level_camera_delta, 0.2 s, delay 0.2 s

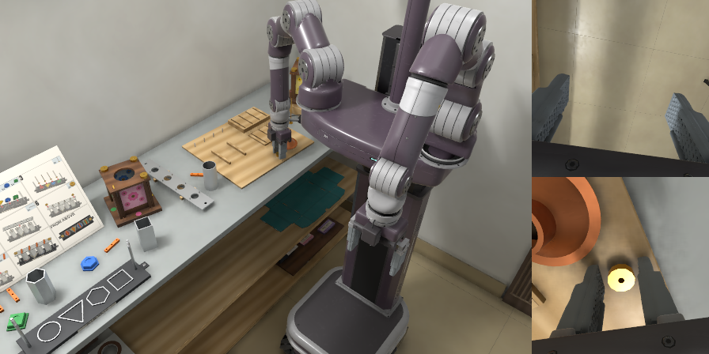R 42 1084 1416, 0 100 0, 49 0 -87, 34. L 226 776 644, 0 100 0, 75 0 -66, 94. Base. Camera 1108, -1 65 76, 100 1 0

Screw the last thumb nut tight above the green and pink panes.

R500498500500500500466 L500500500500500500500 B500500500
